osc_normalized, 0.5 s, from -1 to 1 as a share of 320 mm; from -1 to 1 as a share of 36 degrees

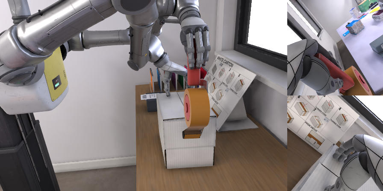R 599 -3 1027, 0 0 -100, 100 7 0, 69, tips 12 10 134, 25 95 135, 7 95 135, -12 96 131. L 596 -246 1206, -1 -34 -94, 3 94 -34, 16, tips 16 -34 134, 25 -65 136, 6 -66 135, -11 -55 129. Base. Camera 429 -822 1365, 3 92 -38, 99 -7 -9

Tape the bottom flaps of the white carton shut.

[0.000, 0.000, 0.000, 0.000, 0.000, 0.000, -0.40, 0.000, 0.000, 0.000, 0.000, 0.000, 0.000, 0.000, 0.000, 0.000, 0.000, 0.000, 0.000, 0.012, 0.069, -0.053, 0.167, 0.004, -0.021, 0.99, 0.000, 0.000, 0.000, 0.000, 0.000, 0.000, 0.000, 0.000, 0.000, 0.000, 0.000, 0.000, 0.000, 0.000, 0.000]
